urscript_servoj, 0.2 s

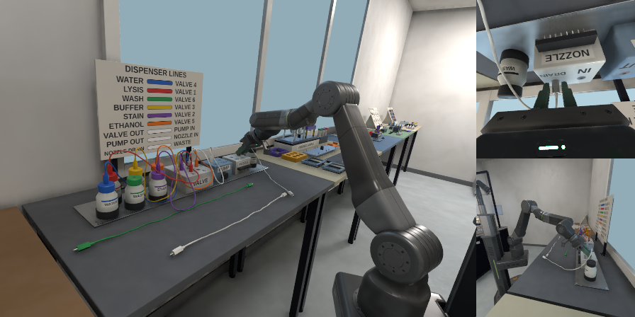R joints 44 47 55 15 35 -21, 595 -561 96, 60 -37 -71, 53 85 0, 24. Torso joints 331. Base. Camera 370 615 410, 19 -94 -28, -97 -22 9
servoj([0.7706, 0.8164, 0.9535, 0.2624, 0.6120, -0.3704])
rq_move(200)
set_torso([0.331])
set_base([0.000, 0.000, 0.0000])

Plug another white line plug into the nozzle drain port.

servoj([0.7696, 0.8139, 0.9556, 0.2581, 0.6142, -0.3676])
rq_move(189)
